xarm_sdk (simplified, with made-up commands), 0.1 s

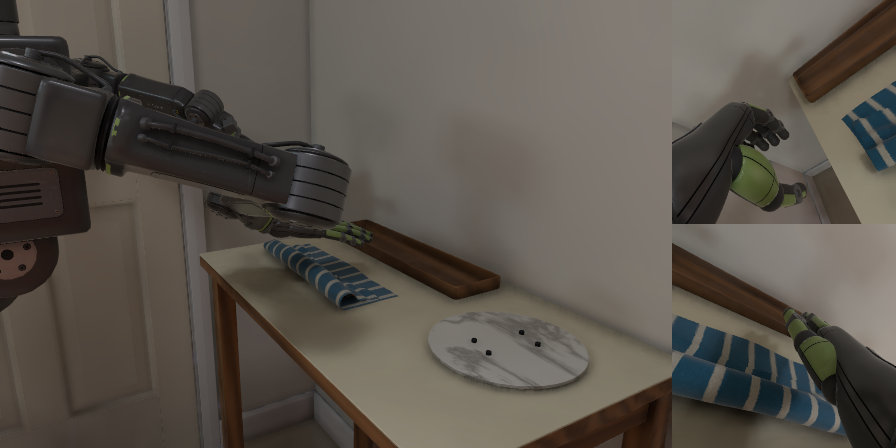R 489 5 36, 34 5 -94, 92 -21 32, 30, tips 55 104 74, 27 143 97, 4 154 102, -18 145 97, -40 123 85. L 493 294 115, 6 0 -100, -100 -2 -6, 56, tips 15 -11 125, 21 -83 125, 4 -83 125, -13 -83 122, -28 -85 109. Base. Camera 44 -886 396, 46 84 -28, 88 -48 0
right.set_servo_cartesian([489.3, 4.8, 35.9, 161.2, -6.7, 79.5])
right.set_gripper_position(261)
right.move_thumb(55.1, 103.9, 74.2)
right.move_index(26.8, 143.2, 97.0)
right.move_middle(4.2, 153.5, 101.9)
right.move_ring(-17.9, 144.7, 97.3)
right.move_little(-40.1, 123.1, 84.9)
left.set_servo_cartesian([492.5, 293.5, 114.7, -176.7, -0.3, -88.8])
left.set_gripper_position(496)
left.move_thumb(15.1, -11.5, 124.5)
left.move_index(21.2, -82.5, 125.3)
left.move_middle(4.0, -82.5, 125.1)
left.move_ring(-12.7, -82.9, 122.0)
left.move_little(-27.7, -84.8, 109.1)
base.move(0.0, 0.0, 0.0)

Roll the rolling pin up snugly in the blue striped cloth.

right.set_servo_cartesian([469.3, 46.2, 22.7, 154.1, -8.4, 84.2])
right.set_gripper_position(266)
right.move_thumb(55.2, 103.8, 74.3)
right.move_index(26.8, 143.3, 96.9)
right.move_middle(4.1, 153.7, 101.8)
right.move_ring(-17.9, 144.6, 97.5)
right.move_little(-40.0, 123.1, 85.0)
left.set_servo_cartesian([491.3, 295.7, 116.1, -176.9, 0.0, -89.5])
left.set_gripper_position(509)
left.move_thumb(15.2, -10.7, 124.5)
left.move_index(21.1, -83.1, 125.2)
left.move_middle(4.0, -83.0, 125.1)
left.move_ring(-12.7, -83.4, 122.0)
left.move_little(-27.6, -85.4, 109.1)
base.move(-0.1, -0.1, 0.0)
